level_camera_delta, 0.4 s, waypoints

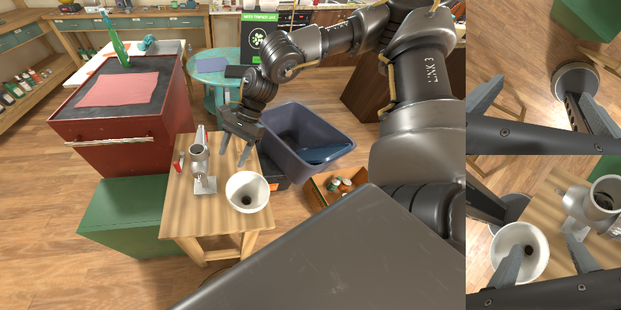R -3 393 328, -33 86 -39, -77 0 64, 62. L -566 253 -3, 0 100 0, 88 0 48, 110. Base. Head -28 50. Camera 606, 0 76 65, 100 0 0

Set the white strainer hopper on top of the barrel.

R501609500501499499468 L500500500 B500500500
